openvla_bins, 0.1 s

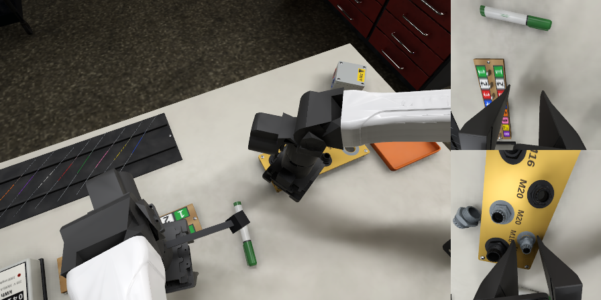R 168 42 628, 3 47 88, 77 55 -32, 36. L -58 188 481, 3 47 88, 20 86 -46, 51. Camera 612, -3 -47 -88

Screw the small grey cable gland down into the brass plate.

128 128 128 127 108 90 123 128 128 128 128 128 128 173
